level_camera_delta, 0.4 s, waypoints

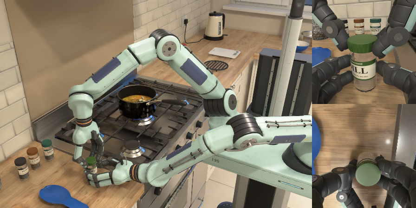R -265 820 1010, 0 100 0, 51 0 86, 32, tips 0 -23 176, 15 31 178, -15 32 178. L -254 873 1012, -93 21 30, 30 0 95, 36, tips 0 30 176, 15 -28 177, -15 -28 177. Camera 911, 0 49 87, 100 0 0

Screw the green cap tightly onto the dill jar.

R499500500500517500485t500526489i500476493m500478493 L500500500500500500485t500472489i500522493m500522492
